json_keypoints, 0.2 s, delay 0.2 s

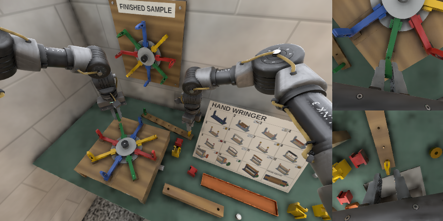R 547 -127 94, -4 -7 -100, 86 -51 0, 24. L 559 236 164, -8 -3 -100, -39 92 0, 11. Base. Head 0 47. Camera 130 1 668, 68 0 -73, 0 -100 0
{"right": {"points": [552.8, -117.6, 213.9, 528.3, -115.2, 94.4, 566.4, -138.0, 94.4]}, "left": {"points": [568.8, 240.4, 283.5, 553.0, 250.8, 164.0, 565.4, 221.9, 163.9]}, "base": [0.0, 0.0, 0.000], "head": [-0.001, 0.822]}

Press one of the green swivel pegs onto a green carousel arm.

{"right": {"points": [552.9, -118.0, 213.7, 528.5, -115.5, 94.2, 566.6, -138.3, 94.1]}, "left": {"points": [567.8, 241.6, 272.5, 554.4, 246.8, 152.9, 562.0, 228.4, 152.9]}}
